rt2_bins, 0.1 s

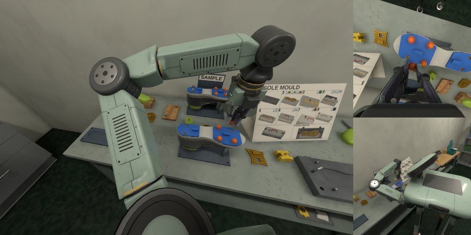R 494 -285 1032, 6 -5 -100, 15 99 -4, 17. Base. Head -12 45. Camera 235 -17 1350, 69 -15 -71, -21 -98 0

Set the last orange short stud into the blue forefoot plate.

0 122 126 126 130 130 131 255 128 128 128 128 128
